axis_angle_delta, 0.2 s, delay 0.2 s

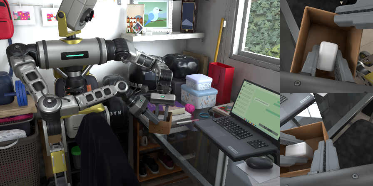R 351 283 170, 45 62 -64, 81 -58 0, 2. L 308 329 143, 39 -28 -87, -58 -81 0, 27. Camera 1224 -166 650, -87 37 -34, 39 92 0

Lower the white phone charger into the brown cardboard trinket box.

right position: 0.0 0.0 0.1; rotation: 0.98 0.13 0.16 0.3; gripper: 0.0
left position: 0.0 0.0 -0.1; rotation: -0.78 -0.55 0.29 0.1; gripper: 3.8
